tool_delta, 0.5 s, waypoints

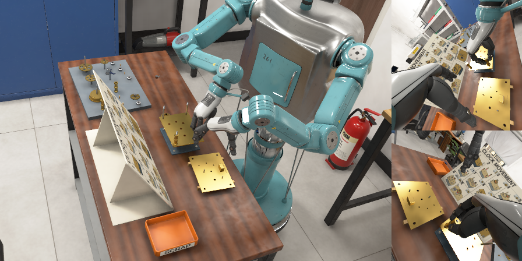R 136 938 1016, -1 100 1, -73 -1 -68, 6, tips 16 35 124, 24 57 125, 7 56 125. L 167 860 865, 0 100 0, 92 0 -39, 96, tips 15 12 123, 21 -106 124, 4 -106 125. Base. Camera 1892, 8 68 73, 99 -12 0

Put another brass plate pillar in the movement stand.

R500500512500500500494t501503499i499497500m500499500 L500500500500500500500 B500500500
